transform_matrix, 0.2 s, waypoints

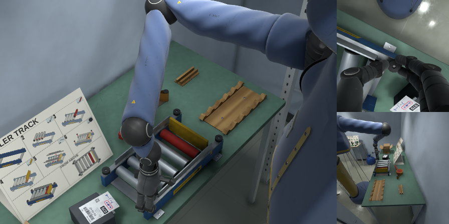R 531 -97 89, 0 -1 -100, 12 99 -1, 16, tips 0 -20 175, 15 14 176, -15 22 178. Base. Camera 296 779 1460, 14 -68 -72, -98 -20 1
matrix: -0.993 0.117 0.003 0.531 0.117 0.993 -0.008 -0.097 -0.004 -0.008 -1.000 0.089; gripper: 0.016; thumb: 0.000 -0.020 0.175; index: 0.015 0.014 0.176; middle: -0.015 0.022 0.178
base: 0.000 0.000 0.000

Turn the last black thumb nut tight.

matrix: -0.971 0.240 0.002 0.533 0.240 0.971 -0.006 -0.097 -0.003 -0.005 -1.000 0.089; gripper: 0.000; thumb: 0.000 0.005 0.163; index: 0.015 -0.001 0.170; middle: -0.015 -0.005 0.167
